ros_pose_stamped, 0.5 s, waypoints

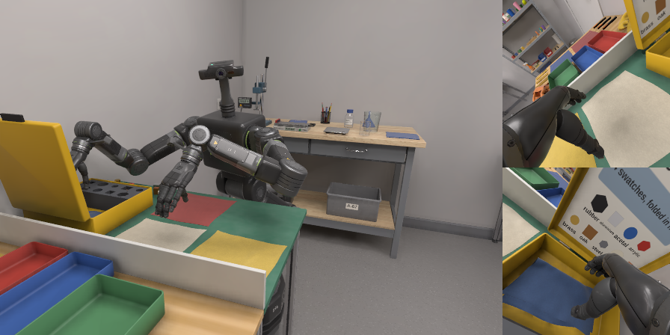R 673 -155 901, 1 2 -100, 92 38 2, 78, tips 15 0 124, 22 93 126, 4 93 126, -12 94 122, -27 95 107. L 543 224 914, 3 -7 -100, -98 -20 -1, 96, tips 15 12 123, 22 -106 124, 4 -106 126, -13 -107 122, -28 -104 102. Base. Camera 1084 974 1307, -74 -61 -29, -64 77 2
right_pose: {position: {x: 0.6727, y: -0.1547, z: 0.9005}, orientation: {x: -0.557, y: -0.831, z: -0.013, w: 0.000}}
right_gripper: {position: 0.0783}
right_thumb: {thumb_x: 0.0146, thumb_y: 0.0001, thumb_z: 0.1245}
right_index: {index_x: 0.0215, index_y: 0.0935, index_z: 0.1257}
right_middle: {middle_x: 0.0037, middle_y: 0.0935, middle_z: 0.1258}
right_ring: {ring_x: -0.0124, ring_y: 0.0942, ring_z: 0.1216}
right_little: {little_x: -0.0274, little_y: 0.0955, little_z: 0.1068}
left_pose: {position: {x: 0.5428, y: 0.2239, z: 0.9141}, orientation: {x: 0.773, y: -0.633, z: 0.032, w: 0.018}}
left_gripper: {position: 0.0960}
left_thumb: {thumb_x: 0.0145, thumb_y: 0.0118, thumb_z: 0.1231}
left_index: {index_x: 0.0216, index_y: -0.1061, index_z: 0.1241}
left_middle: {middle_x: 0.0039, middle_y: -0.1058, middle_z: 0.1255}
left_ring: {ring_x: -0.0130, ring_y: -0.1073, ring_z: 0.1219}
left_little: {little_x: -0.0281, little_y: -0.1039, little_z: 0.1025}
base: {forward: 0.0000, left: 0.0000, turn_left: 0.000}

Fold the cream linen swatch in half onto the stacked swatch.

right_pose: {position: {x: 0.6468, y: -0.0859, z: 0.9069}, orientation: {x: -0.535, y: -0.845, z: -0.014, w: 0.009}}
right_gripper: {position: 0.0892}
right_thumb: {thumb_x: 0.0149, thumb_y: -0.0058, thumb_z: 0.1244}
right_index: {index_x: 0.0208, index_y: 0.0996, index_z: 0.1257}
right_middle: {middle_x: 0.0037, middle_y: 0.0992, middle_z: 0.1259}
right_ring: {ring_x: -0.0125, ring_y: 0.0999, ring_z: 0.1216}
right_little: {little_x: -0.0282, little_y: 0.0993, little_z: 0.1044}
left_pose: {position: {x: 0.5442, y: 0.2264, z: 0.9042}, orientation: {x: 0.773, y: -0.633, z: 0.033, w: 0.017}}
left_gripper: {position: 0.0956}
left_thumb: {thumb_x: 0.0146, thumb_y: 0.0112, thumb_z: 0.1235}
left_index: {index_x: 0.0215, index_y: -0.1058, index_z: 0.1245}
left_middle: {middle_x: 0.0038, middle_y: -0.1053, middle_z: 0.1255}
left_ring: {ring_x: -0.0130, ring_y: -0.1072, ring_z: 0.1219}
left_little: {little_x: -0.0282, little_y: -0.1035, little_z: 0.1031}
